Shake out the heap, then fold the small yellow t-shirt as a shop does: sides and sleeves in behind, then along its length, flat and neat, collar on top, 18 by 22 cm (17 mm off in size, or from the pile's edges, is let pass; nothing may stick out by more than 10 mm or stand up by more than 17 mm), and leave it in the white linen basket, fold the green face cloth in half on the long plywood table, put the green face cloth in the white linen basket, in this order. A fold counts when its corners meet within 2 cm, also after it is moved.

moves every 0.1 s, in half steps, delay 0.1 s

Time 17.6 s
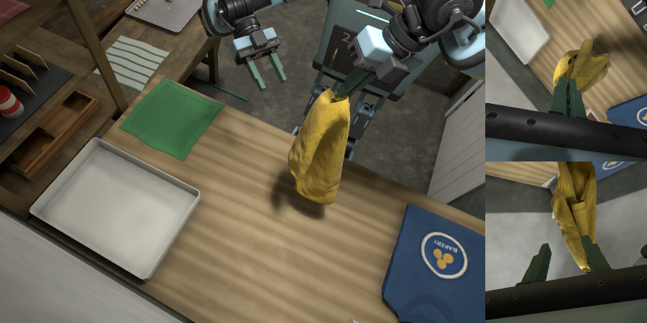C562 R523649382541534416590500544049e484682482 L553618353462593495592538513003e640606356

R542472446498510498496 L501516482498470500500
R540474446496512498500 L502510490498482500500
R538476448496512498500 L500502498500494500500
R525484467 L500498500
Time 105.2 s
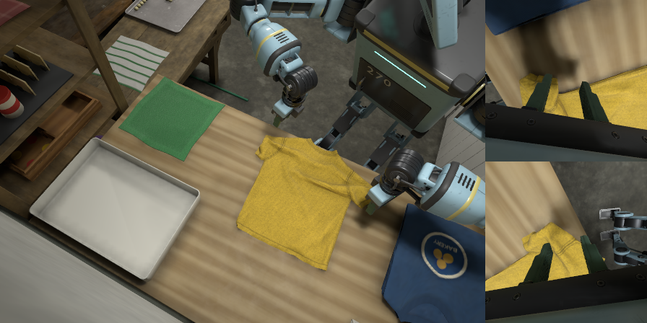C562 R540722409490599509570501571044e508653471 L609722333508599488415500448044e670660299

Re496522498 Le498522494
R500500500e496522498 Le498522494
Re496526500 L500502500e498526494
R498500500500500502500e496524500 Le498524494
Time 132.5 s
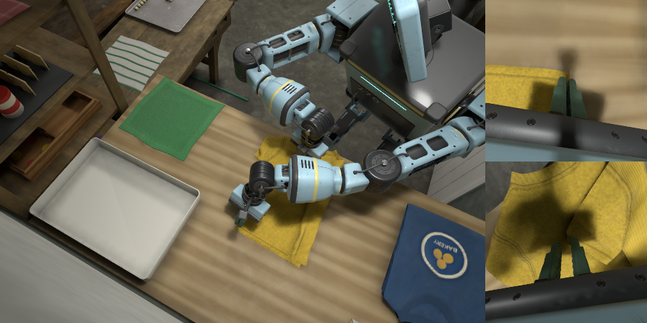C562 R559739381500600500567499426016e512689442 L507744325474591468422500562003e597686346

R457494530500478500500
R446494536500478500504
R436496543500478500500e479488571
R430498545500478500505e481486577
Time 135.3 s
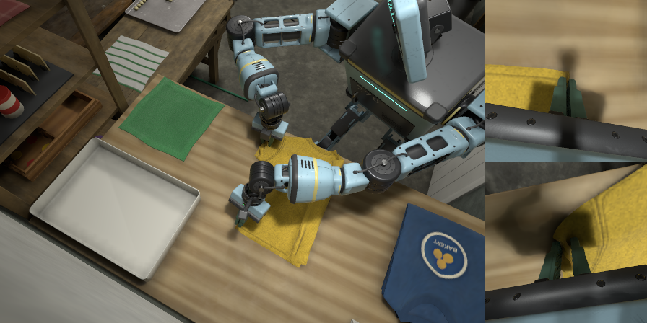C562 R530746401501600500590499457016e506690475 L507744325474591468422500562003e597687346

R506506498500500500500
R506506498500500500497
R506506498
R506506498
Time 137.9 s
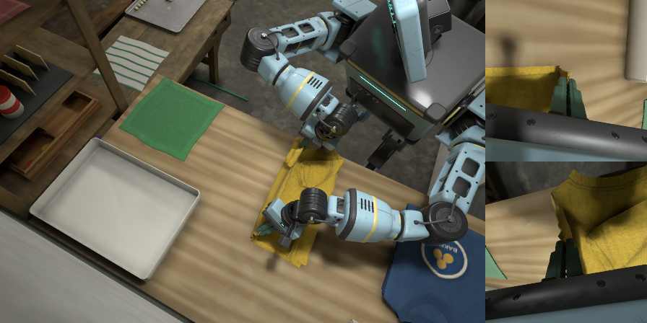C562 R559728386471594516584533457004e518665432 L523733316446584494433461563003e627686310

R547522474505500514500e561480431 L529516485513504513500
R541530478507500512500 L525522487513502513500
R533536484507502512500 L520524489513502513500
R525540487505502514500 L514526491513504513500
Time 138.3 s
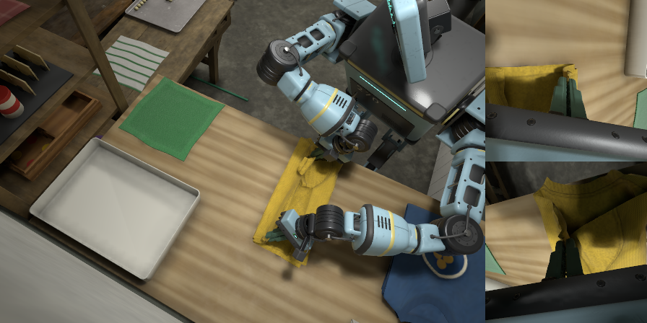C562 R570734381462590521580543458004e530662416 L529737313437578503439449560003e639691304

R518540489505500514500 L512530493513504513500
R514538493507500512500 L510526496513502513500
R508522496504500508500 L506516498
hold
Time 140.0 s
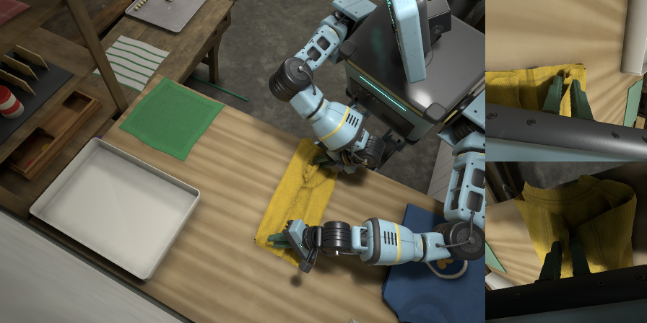C562 R574742379454585525575553460016e540668407 L532742312430571511446438556015e646699303

R506488496 L510494500
R510482494500500500503 L514486497500500500503
R514478493e516470495 L516478495
R514474493e524458493 L518474497
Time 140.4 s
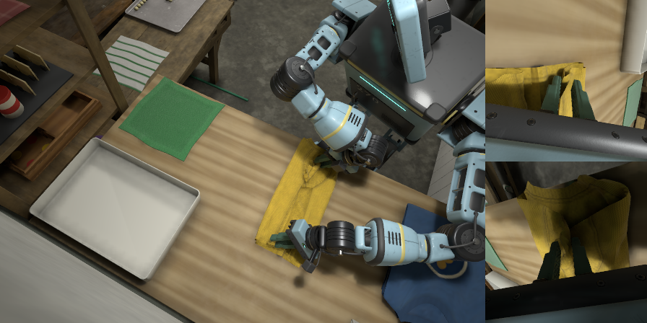C562 R575739378454585525575552460019e540667406 L534740312430571511446438556018e648698302

R512472493e514462499 L520470497500500498500
R506470498496502494500e494476510 L520468501500498492500
R500468500493502486500e475480523 L516460503497496486500
R496468502491500482500 L514456505497496482500
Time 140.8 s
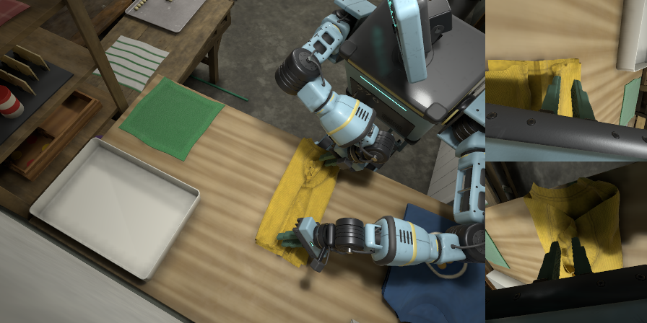C562 R577733377456587523576549458019e543660406 L538733311433573510443440556018e652694301

R496468502491500482500 L514456507497496480500
R498470502491500484500 L514458505497496480500
R498476502493500486500 L510464506497496482500
R498486500496500490500 L506480504499496488500
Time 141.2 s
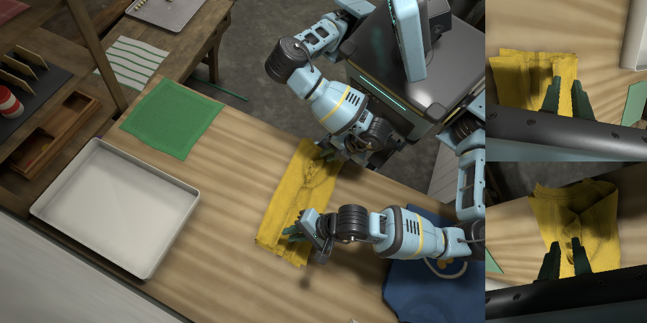C562 R576726378467593517582537456019e536656413 L541724312443582506433450555018e649686300

hold
L500500498
hold
R498500502500498500500 L502500502500498500500
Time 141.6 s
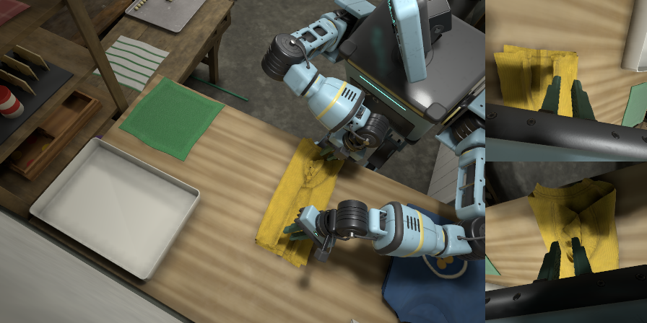C562 R576725378470594516583534455019e533656415 L542723313446584505431453554018e647684301

R496500510500486494500 L510500510508488498500e506492498
R493498516501472488500 L521500517516476493500
R489498523501466486500 L529498523520470491500
R487498525499466486503 L533500527520470491500
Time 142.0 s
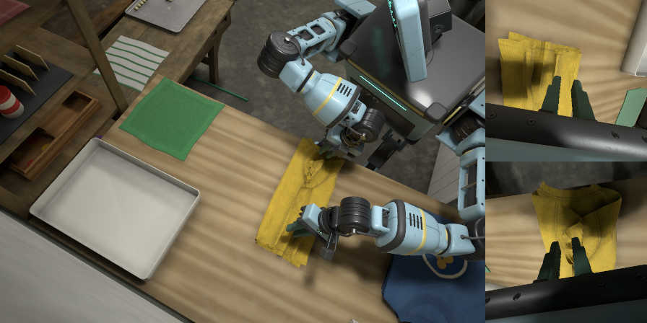C562 R575725380474596512590529467019e530657418 L545723315448585506424451542018e648682300

R487496527499466486500 L537498528520470493500
R485496529501466486500 L539498530522470491500
R485496529501466484500 L537498532522470491500
R485496529501466484500 L536498534520470491500
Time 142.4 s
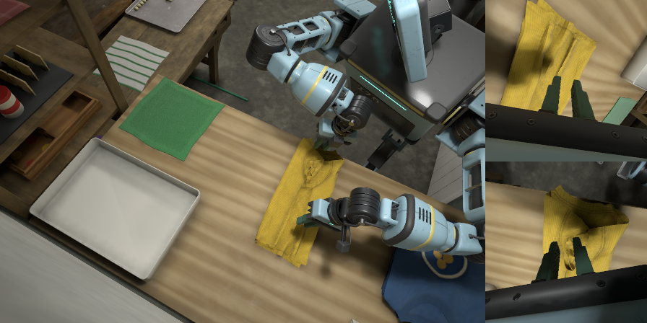C562 R572724386482598506598519491022e522659427 L553722321452587507414452516018e653682299

R487498529501466486500 L534500537520470491500e512494497
R489498527501466486500 L530500537522468491500e510494498
R489498525501466486503 L528502537522468491500e508496498
R489500523499466486504e478512545 L526502541520468491500
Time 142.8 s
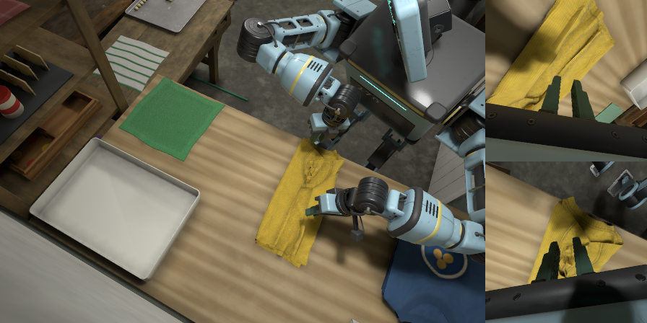C562 R569723392491600503598508517023e515662438 L560722329456589510411457488018e656682298

R491500518497466488500 L524504543518468491500
R493502516496466492500 L524508545520468493500
R495506516496464492500 L526512545520466493500
R495508516494464492500 L528512545520466491500
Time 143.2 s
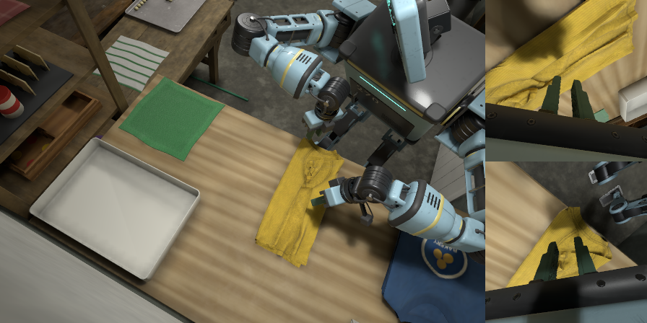C562 R567724396499600499591502542026e511665447 L565724339458590512414465461018e657682298

R495510516494466492500 L526512547520468491500
R495510514494466492504 L526514547520468491500
R495512512494466492500 L524516545520466491500
R495512512494466492500e493514532 L524514543520466491500
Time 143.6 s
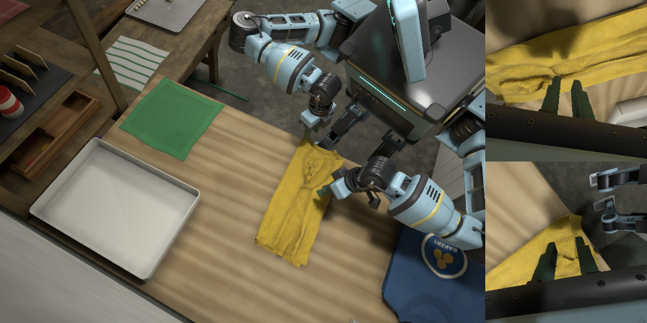C562 R566726399505600495577499564030e508670454 L571726348461591515425478437018e657685298

R495512512494466492500 L522514539520468491500
R496510510494464492500 L520512535520468491500e500504500
R496508508494464492500 L517510531520468491500
R498506508494468492503 L515508525518470493500
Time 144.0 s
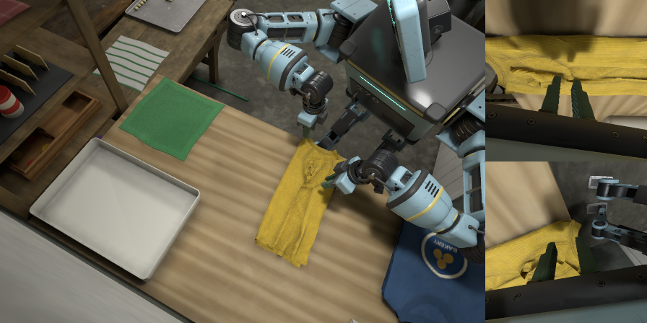C562 R565728402512599493558499582030e506673462 L576729356462591518442493419018e656687298

R500504504496480496500 L509506516512480495500
hold
R500500500
hold
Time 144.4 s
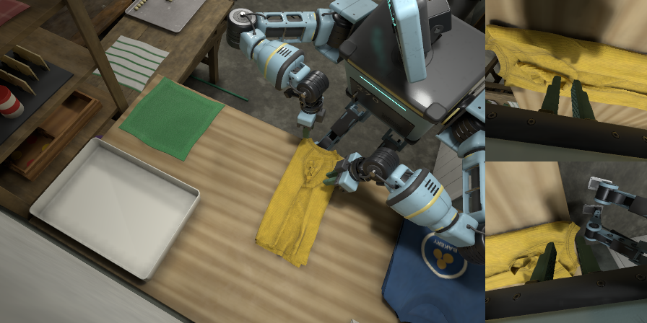C562 R565729402515598492547500588033e506675465 L577730359463590520453500412018e656688299

hold
hold
L492510508500500498497
L483520517498500494496
L475526519496500492500
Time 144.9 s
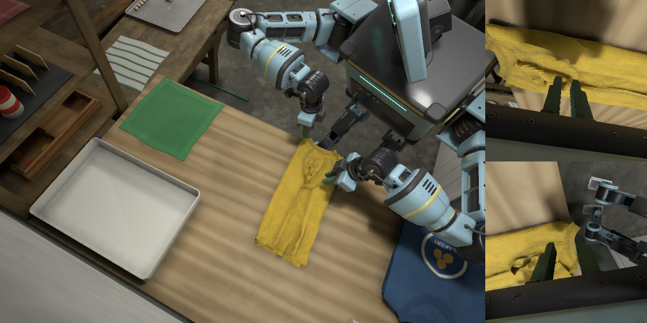C562 R565729403515599492547500588033e506675465 L576732360464591520452500412014e655688299

L475526519496500494500
L475522517
L475518515
L475518515
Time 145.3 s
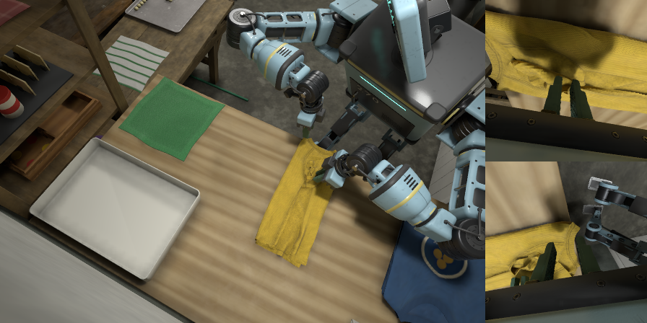C562 R565729403515599492547500588033e506675465 L571736364467593518452500412014e646691302

L477516513
L482516511
L486516509
L490518504
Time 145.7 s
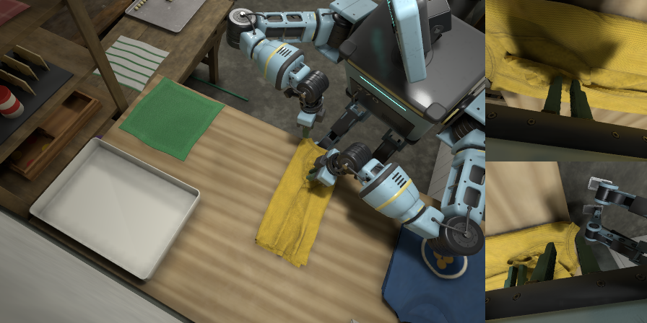C562 R565729403515598492547500588033e506675465 L566740367467593518452500412014e641693304

L492518504
L496516502
L498512502
L498510500
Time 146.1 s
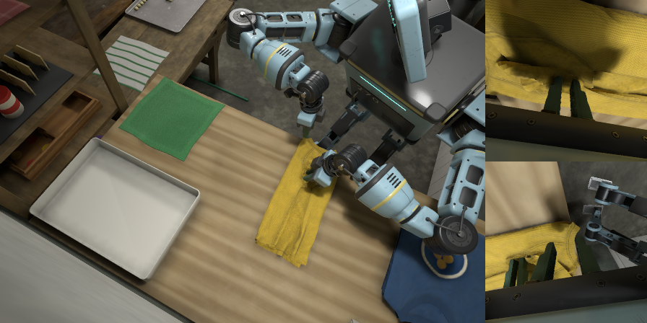C562 R565729403515598492547500588033e506675465 L565744367467593518452500412014e639695305

L498510500
hold
hold
L502502500
L504494500
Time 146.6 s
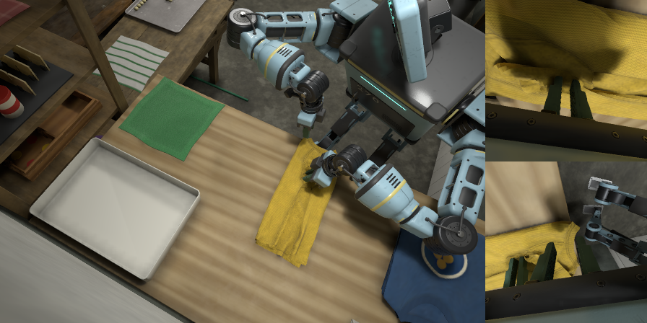C562 R565729403515598492547500588033e506675465 L565744368466592518452500412014e639696305

L506486500
L508478500500500498503e500478496
R500500500 L518472503498500496503
L526470509498500494500
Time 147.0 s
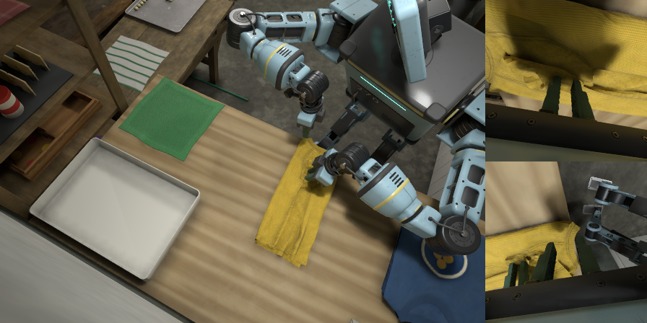C562 R565729403515598492547500588033e506675465 L566740367467593518452500412017e639694305

L533470513496500492500
L533474513496500492500
L520484509498500494500
hold
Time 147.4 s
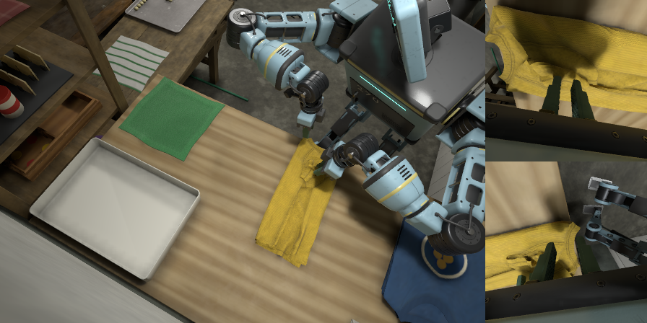C562 R565729403515598492547500588033e506675465 L573735370472595515452500412017e639689304

hold
hold
L501508512
L503514524
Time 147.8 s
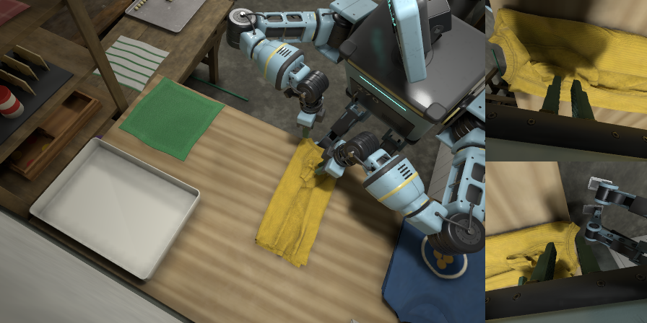C562 R565729403515598492547500588033e506675465 L573735370473595515453500412017e639688304

L503518528
L501520524
L499522516
L496522508
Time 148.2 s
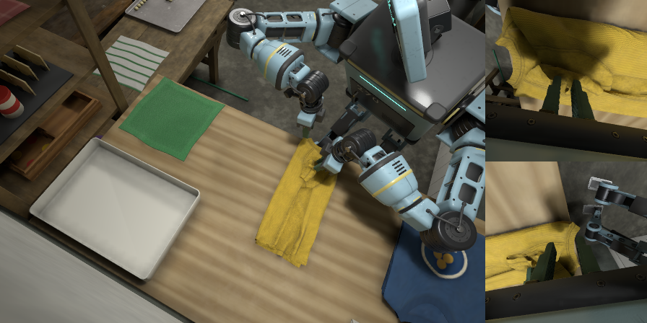C562 R564729403515598492547500588033e506675465 L573739376473595515452500412017e635691306

L496520504
L496520502
L498518500
L500514500
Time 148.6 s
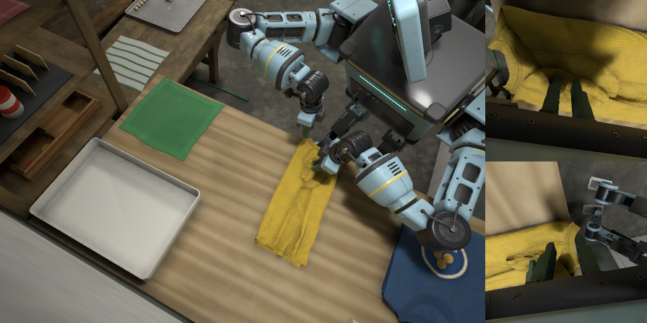C562 R565729403515598492547500588033e506675465 L573743376473595515453500412017e634694307

L500510500
L500508500
L500508500
hold
L502500500
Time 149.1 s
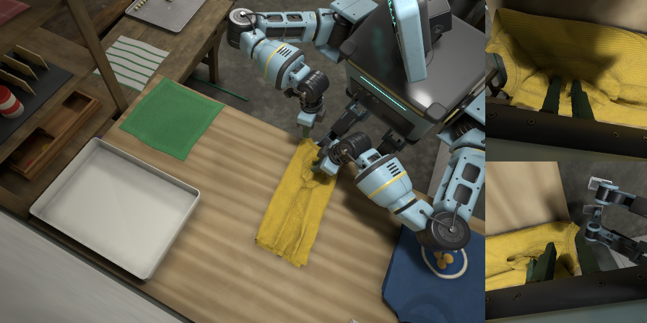C562 R565729403515598492547500588033e506675465 L573744376473595515452500412017e635695307

L502492498
L502484496
L502474494500500500503
L504468490498500498500
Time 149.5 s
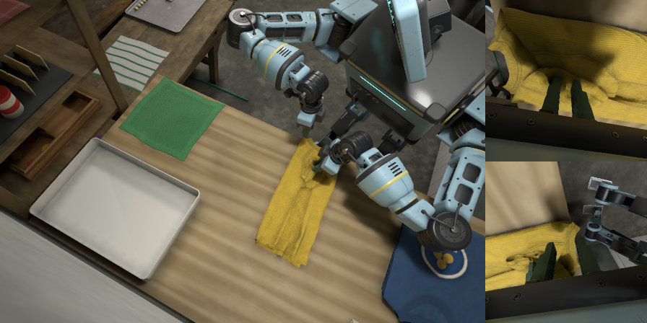C562 R564729403515598492547500588033e506676465 L573742376473595515452500412017e635694307

L503466484
L505464474498500496500e512468489
L506462466498500496504
L506462464498500496500
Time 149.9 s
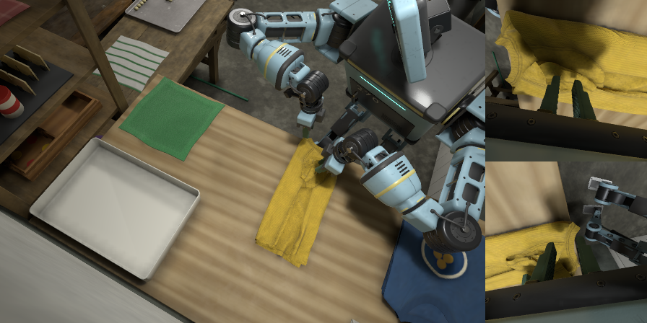C562 R564729403515598492547500588033e506676465 L574734371475596514452500412024e636688305

L504464464498500496500
L505470468498500496500
L503476474498500496500
L501486486
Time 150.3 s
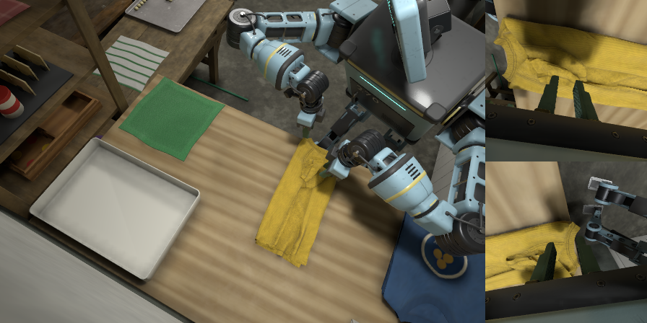C562 R565729403515598492547500588033e506676465 L575727364477597512452500412024e640683303

L500494496500500498503
hold
hold
hold
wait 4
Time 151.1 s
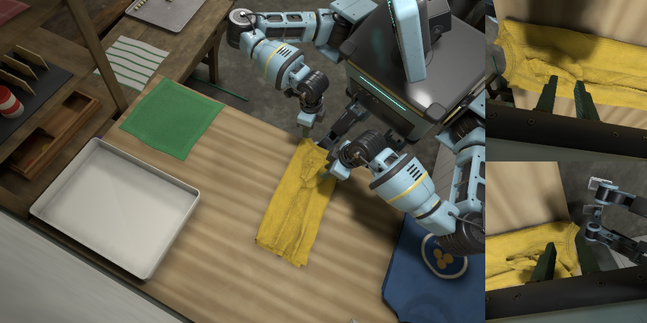C562 R565729403515598492547500588033e506676465 L575726363479597512452500412027e641682303

L502502502
hold
L500500500
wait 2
B501496506
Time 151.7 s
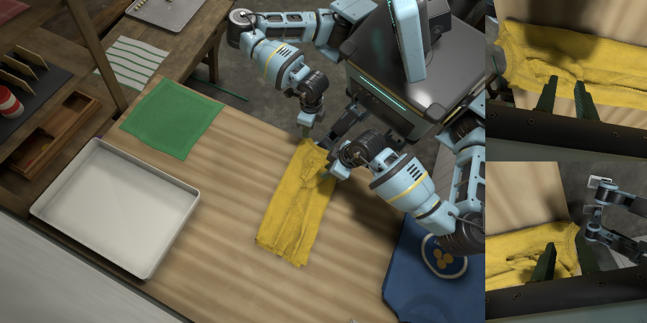C562 R565729403515598492547500588033e506676465 L575726363479597512452500412027e641682303

B503490515
B505483526
B506476534
B507471542
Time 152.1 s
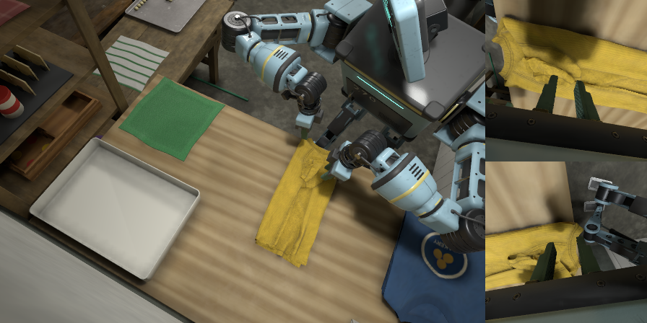C562 R562729401516599493543500591033e501676461 L575726362478597511457500410027e643682305

B509468547
B510467550
B510467550
B509469548
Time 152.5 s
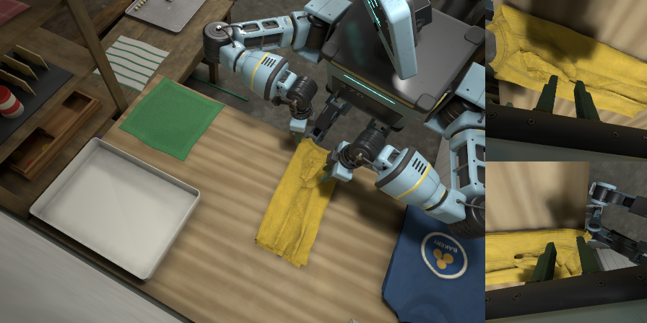C562 R556729397517598495529500596033e488676449 L574726361477597508471500404027e650682313

B508472543
B507476536
B505481528
B503488518
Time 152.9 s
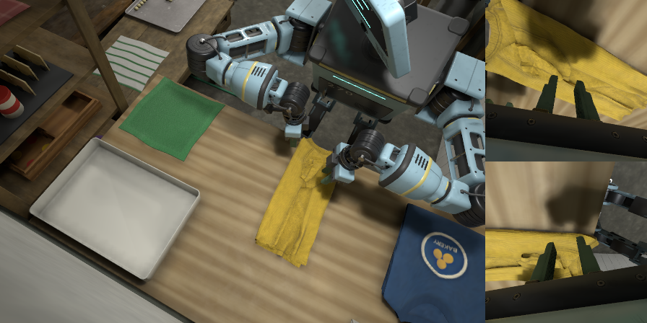C562 R551729393517598497517500598033e477676435 L574726359476597505482500402027e655682321

hold
hold
hold
hold
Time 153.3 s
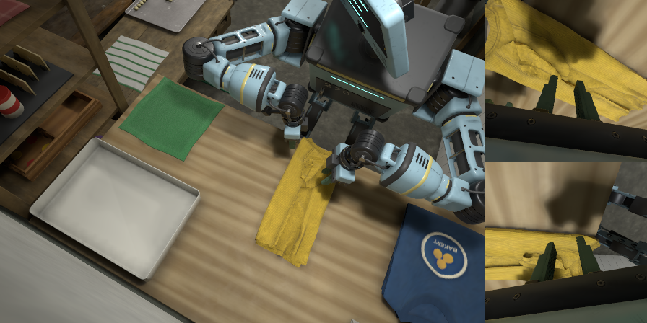C562 R551729392517599497515500599033e474676431 L574726359476597504484500401027e656682323

hold
R491498472498508500500 L493500480498508500500
R483498443498516500500 L486502459498516500503
R479498423498518500500 L481502443498518500500
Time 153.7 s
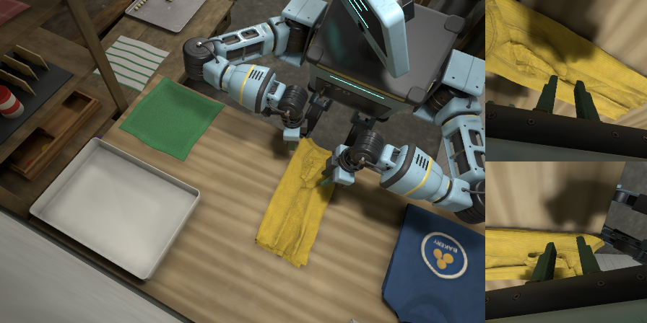C562 R550729388517598496519501598033e475676431 L573726356476597504480499402028e656682323

R476496415496518500503 L479502437496518500500
R474496409496518500500e515496473 L477502433496518500500
R474496407496518500500e517492471 L475504431496518500504
R472496405496518500500 L475504429496518500500
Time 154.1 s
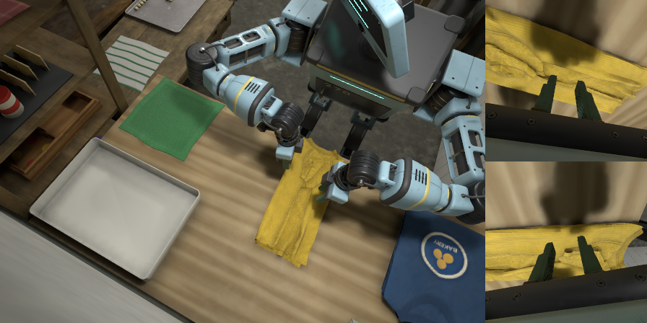C562 R544728370516598492532502595036e477676426 L568726342477597506467498406034e656683323

R472496405496518500500 L477504429496518500500
R474498411496518500500 L477504435496516500500
R474498419496518500500 L477504441496516500503
R477500427e521498473 L479506445498510498500
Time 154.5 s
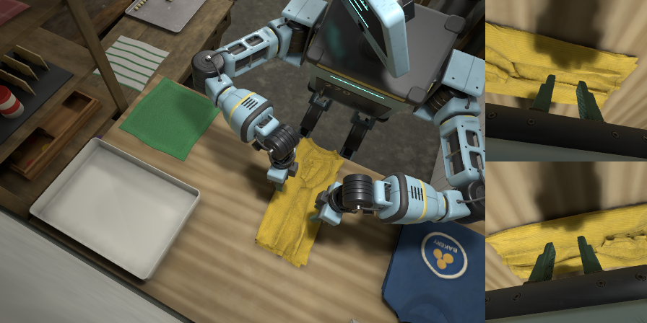C562 R538728351515598488545504589036e482676419 L563727328478597506455496411037e652683324

R477502431e527498467 L482506449
R479506433500500498500e527502469 L482510449500500500500
R479510435500500498503 L480512451502500500500
R477512437 L480514453502500498500
